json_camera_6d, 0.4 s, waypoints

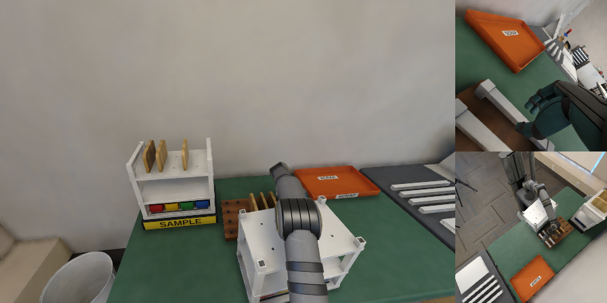R 302 226 828, 0 86 52, 99 -6 10, 25, tips 13 20 105, 17 58 106, 3 58 105. Base. Camera 1439, 0 -86 -52
{"arm": {"position": [0.302, 0.226, 0.828], "rotation": [-0.120, -0.512, 0.850, 0.993, -0.060, 0.104], "gripper": 0.025, "thumb": [0.013, 0.020, 0.105], "index": [0.017, 0.058, 0.106], "middle": [0.003, 0.058, 0.105]}, "base": [0.000, 0.000, 0.000]}

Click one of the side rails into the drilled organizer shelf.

{"arm": {"position": [0.303, 0.243, 0.837], "rotation": [-0.119, -0.513, 0.850, 0.993, -0.058, 0.104], "gripper": 0.025, "thumb": [0.013, 0.020, 0.105], "index": [0.017, 0.058, 0.106], "middle": [0.003, 0.058, 0.105]}, "base": [0.000, 0.000, 0.000]}
